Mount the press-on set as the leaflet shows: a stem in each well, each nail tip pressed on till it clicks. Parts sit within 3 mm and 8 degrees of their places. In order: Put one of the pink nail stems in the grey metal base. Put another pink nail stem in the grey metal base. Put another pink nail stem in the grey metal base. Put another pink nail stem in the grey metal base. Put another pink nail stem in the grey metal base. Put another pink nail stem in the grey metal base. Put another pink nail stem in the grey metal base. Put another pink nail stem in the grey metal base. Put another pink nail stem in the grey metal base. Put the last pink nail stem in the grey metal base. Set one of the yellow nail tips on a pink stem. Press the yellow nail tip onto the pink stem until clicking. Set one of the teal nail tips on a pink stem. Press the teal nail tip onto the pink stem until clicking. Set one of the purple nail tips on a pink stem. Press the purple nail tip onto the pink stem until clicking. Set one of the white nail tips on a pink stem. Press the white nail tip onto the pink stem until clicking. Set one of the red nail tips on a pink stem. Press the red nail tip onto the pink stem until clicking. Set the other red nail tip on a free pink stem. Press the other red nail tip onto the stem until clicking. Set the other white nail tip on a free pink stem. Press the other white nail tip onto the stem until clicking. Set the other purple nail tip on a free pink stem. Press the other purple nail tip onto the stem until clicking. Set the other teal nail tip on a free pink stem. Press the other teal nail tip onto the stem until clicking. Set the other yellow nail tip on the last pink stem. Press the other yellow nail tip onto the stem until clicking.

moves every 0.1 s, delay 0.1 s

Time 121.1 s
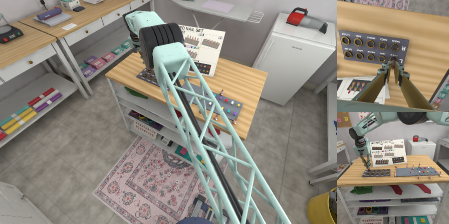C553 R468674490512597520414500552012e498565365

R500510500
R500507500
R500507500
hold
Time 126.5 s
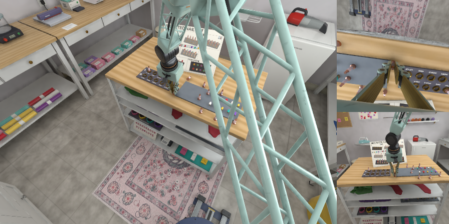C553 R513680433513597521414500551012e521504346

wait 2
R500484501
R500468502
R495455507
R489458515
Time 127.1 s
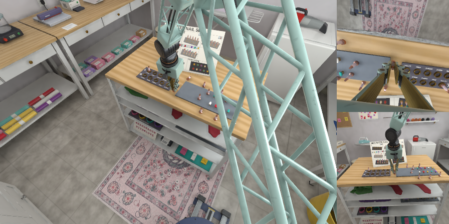C552 R513671434512597522414500551012e521500344

R480471528
R474484538
R470496544
R469500545
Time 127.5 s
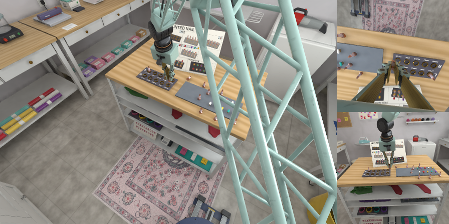C553 R505660446513597519414501552012e520499342

R470501545
R470502545
R469502545
R469502544
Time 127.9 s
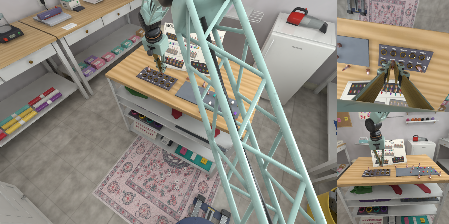C553 R492660464513597518414502552012e513515351

R470508543
R474513540
R481522529
R489528517
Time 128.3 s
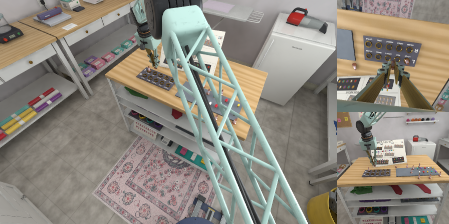C553 R480664481513598518415502552012e505542361

R495525508
R498517503
R499509500
hold
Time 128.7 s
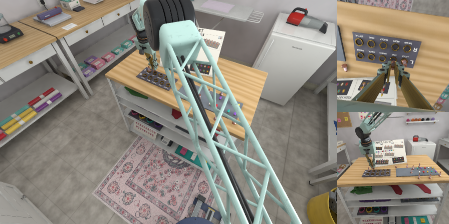C553 R479672483513597521414500551012e504546362

hold
hold
hold
R500505500
R500509500
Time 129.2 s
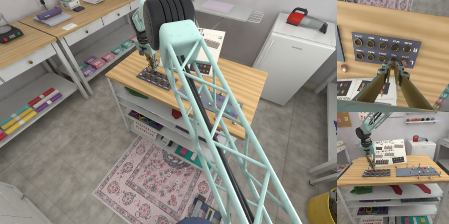C553 R479672483513597521414500551012e504546362

R500512500
R500510500
R500508500
R500507500
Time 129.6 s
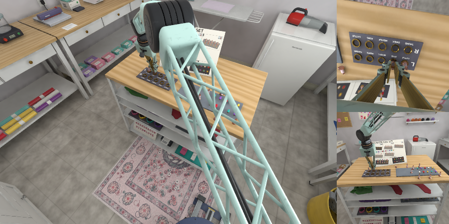C553 R479676483513597521414500551012e504549363

hold
R500501500
hold
hold
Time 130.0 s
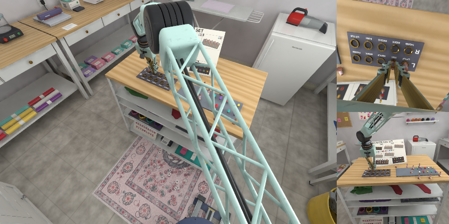C553 R479678483513597521414500551012e504549363

R500501500500500500515
hold
hold
hold
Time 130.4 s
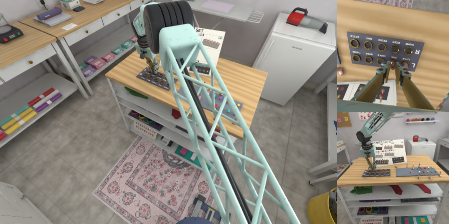C553 R479678483513597521414500551027e504549363

hold
hold
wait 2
R502482499
R507466497500500500503
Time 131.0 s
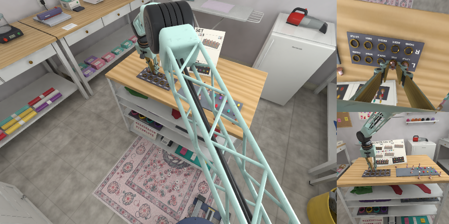C553 R479678483513597521414500551027e504549363

R522458492
R537469487
R549485483
R554493480
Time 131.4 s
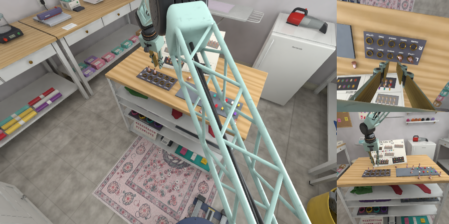C553 R492663478513597522414499551030e512529358

R555500479
R556500479
R556499480
R555499480
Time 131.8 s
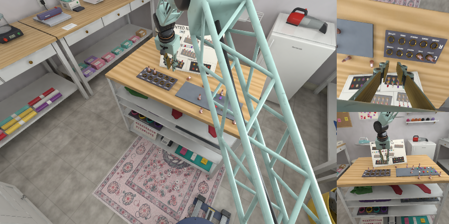C553 R515663470512597522414499551030e526516355

R555500480
R555500480
R555500480
R555500480
